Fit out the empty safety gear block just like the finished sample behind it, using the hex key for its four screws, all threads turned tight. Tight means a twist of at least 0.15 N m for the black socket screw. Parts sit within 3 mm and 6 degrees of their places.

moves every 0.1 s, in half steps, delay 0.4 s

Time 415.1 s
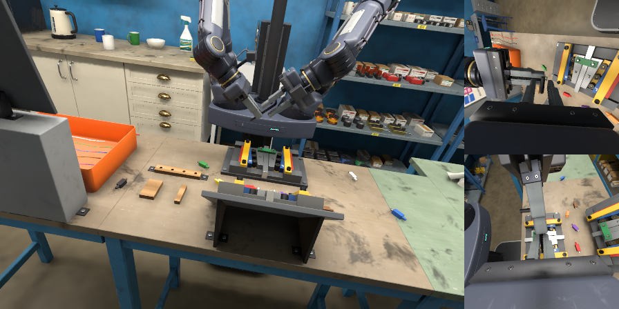C531 R528575437570571491486501401006e483484504 L531570437429571504570571490024e612486488

L558462498
R496502498496496502500 L574472494
R488506494488486506500 L590484489
R476512484474470514500 L602494487
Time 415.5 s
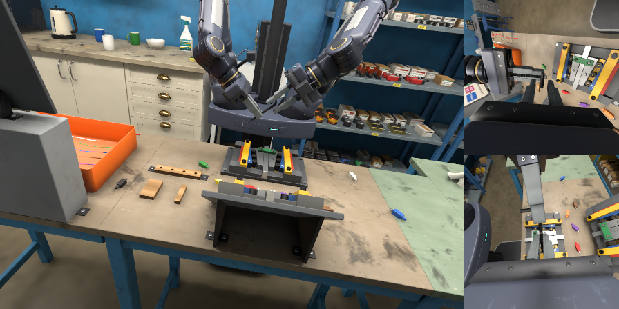C531 R528575437570571491487501401006e483484504 L535566436429571504570571490024e614485491

R460518472460452522500 L604498489
R448524464452438526500 L586500491
R442528462448430528500 L558500494
R440530460448424528500 L532500496
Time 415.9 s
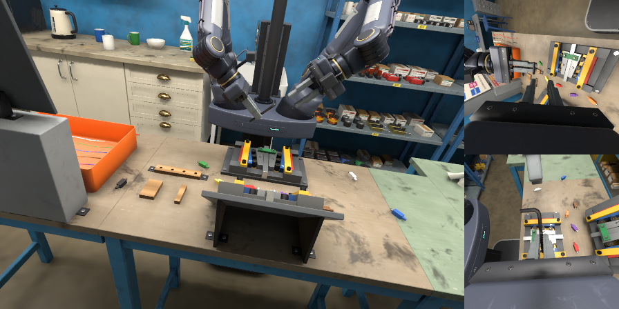C531 R527576437569572491491497400006e483484503 L551560435429571504570571490024e618484498

R438530458450420530500 L512500502
R440528460456420528500
R442528460460418528500
R440528460462416528500
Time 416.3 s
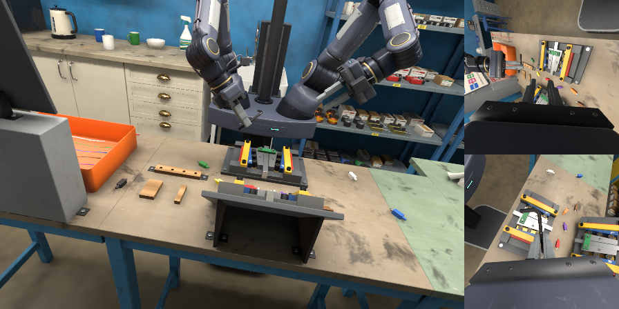C531 R515582428557582494543464417006e482489495 L570560432429570504570571490024e621485500

R440528458464414526500 L500498502
R440528460468412526500e496532462
R440526460474412526500
R440526460478410526500
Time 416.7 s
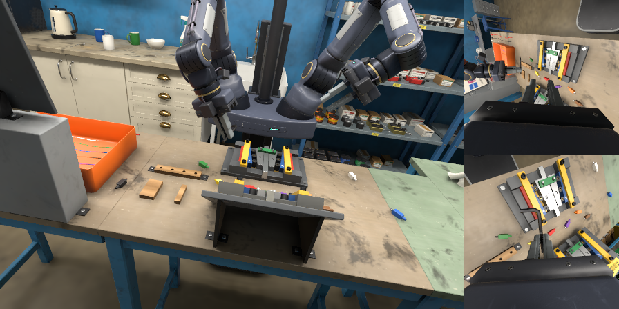C531 R504587420544590496583458463006e480493489 L571560432429571504570571490024e621485500

R440526458480408526500
R440528458484406524500
R440526460490408524500
R444528464494416522500
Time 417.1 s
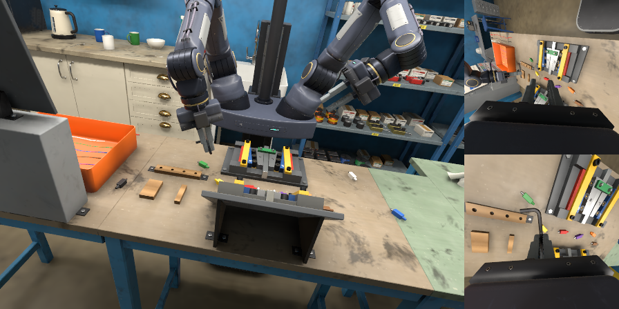C531 R491594411527596498591475532006e479499481 L571560432429571504570571490024e621485500

R454532470494428518500
R468540480496448514500
R484546490498472508500
R494544496
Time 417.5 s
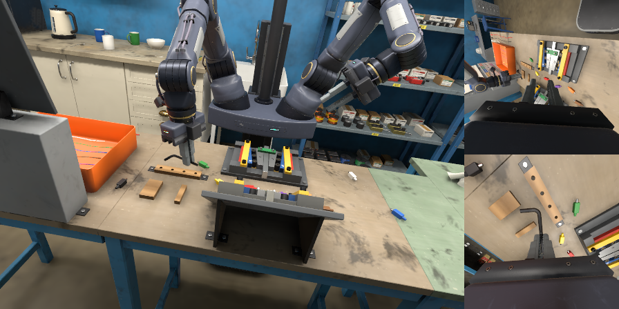C531 R478600402510599500552495585006e476508473 L571560432429571504570571490024e621485500

R498530500500498500500
R500516502
hold
hold
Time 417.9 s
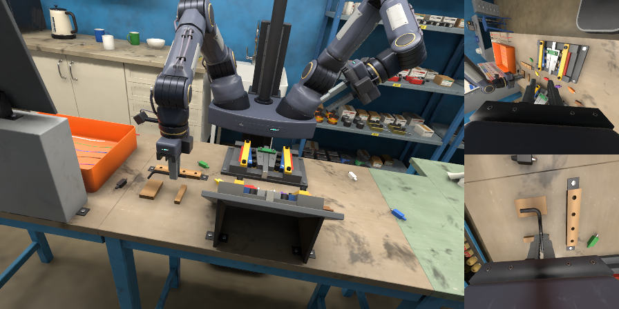C531 R471608396500600500515500599006e475516467 L571560432429571504570571490024e621485500

hold
hold
hold
hold
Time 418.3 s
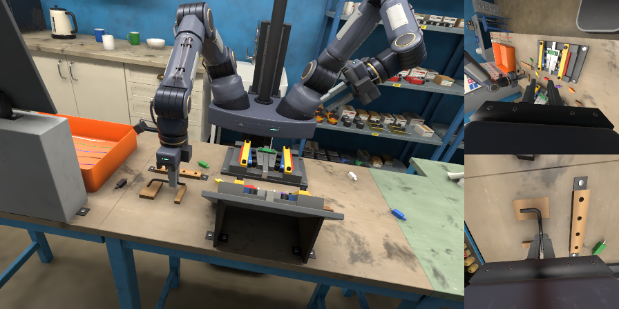C531 R471613396500600500514500599006e474518466 L571560432429571504570571490024e621485500

hold
L498500502
hold
L498498502
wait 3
R500500502
R500504502
R500506502
R498508502
R498508502
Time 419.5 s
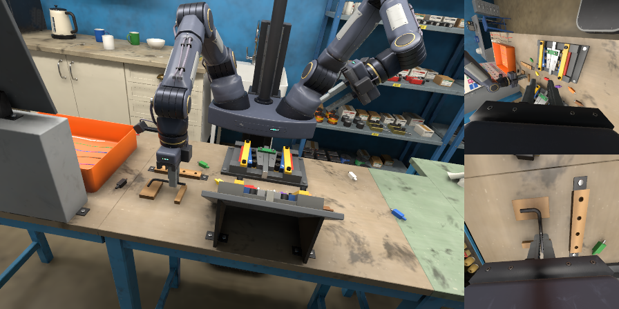C531 R471613396500600500514500599006e474518466 L571560432429571504570571490024e621485500

R500508502
R500506502
R500506502
hold
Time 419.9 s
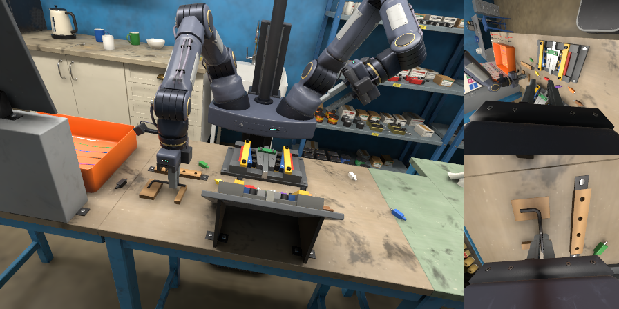C531 R470615396500600500514500599006e474519465 L571560432429571504570571490024e621485500

R500500502
hold
hold
R500498502500500502516
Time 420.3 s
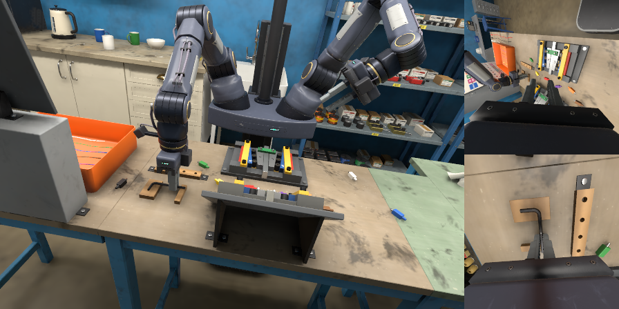C531 R471617396500600500514500599006e474520465 L571560432429571504570571490024e621485500

hold
hold
hold
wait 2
R500494504
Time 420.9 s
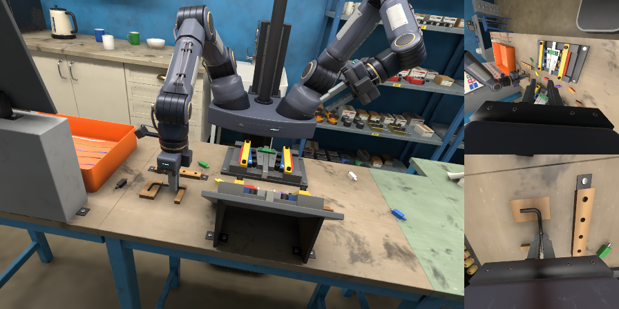C531 R471617396499600500514500599006e475520465 L571560432429571504570571490024e621485500

R500482504
R500462502
R500438500
R500424502
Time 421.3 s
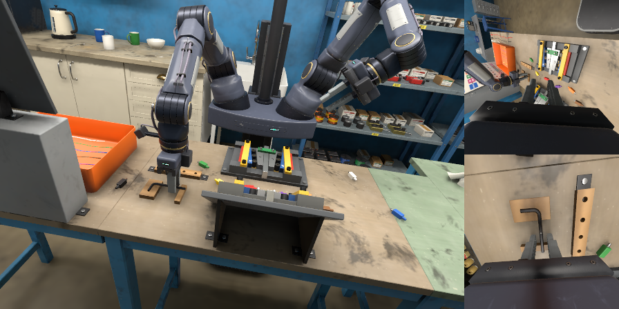C531 R471617396499600500514500599022e475520465 L571560432429571504570571490024e621485500

R500422502
R500432502e508476514
R500452502e508486508
R500474502e504494504
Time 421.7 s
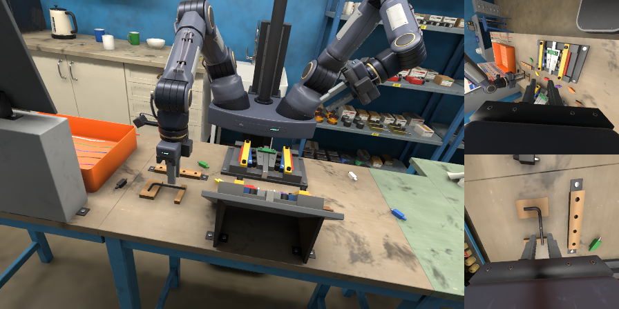C531 R471605396499600500514500599022e475515468 L571560432429571504570571490024e621485500

hold
hold
hold
hold
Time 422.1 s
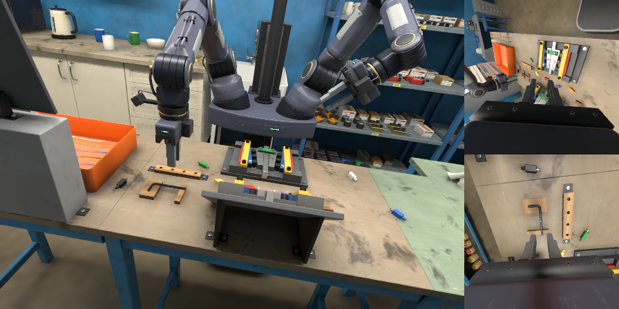C531 R471595396499600500514500599022e476511470 L571560432429571504570571490024e621485500

hold
hold
hold
hold
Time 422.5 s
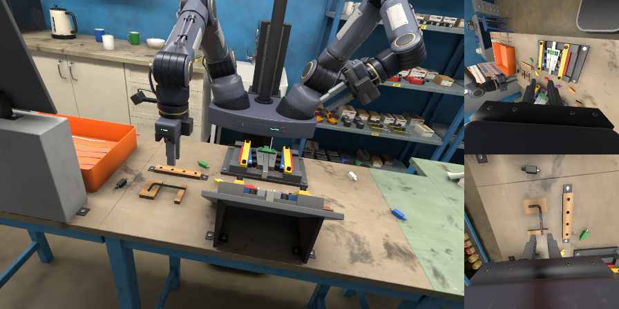C531 R471594396499600500514500599022e476511471 L571560432429571504570571490024e621485500

hold
hold
hold
hold
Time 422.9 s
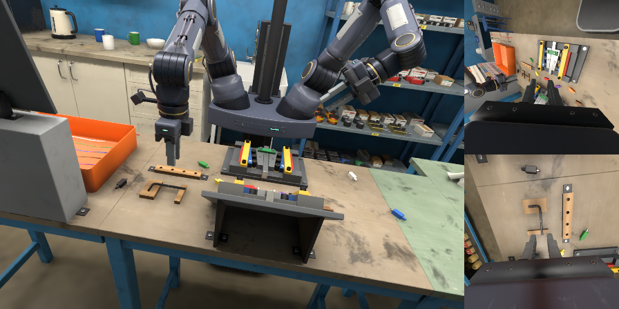C531 R471594396499600500514500599022e476511471 L571560432429571504570571490024e621485500

done
